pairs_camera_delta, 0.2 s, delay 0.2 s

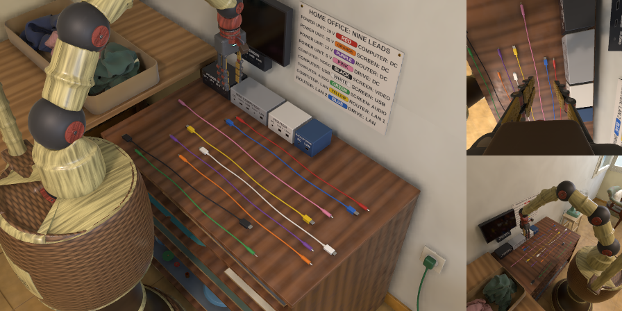R -6 -252 1854, 2 72 70, 82 -41 40, 44. Base. Camera 2063, -2 -70 -71

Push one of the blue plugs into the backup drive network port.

position x=-3 y=-9 z=+13 rotation rx=+0.5 ry=-2.4 rz=-2.8 | base forward=+0 left=+0 turn_left=+0.0
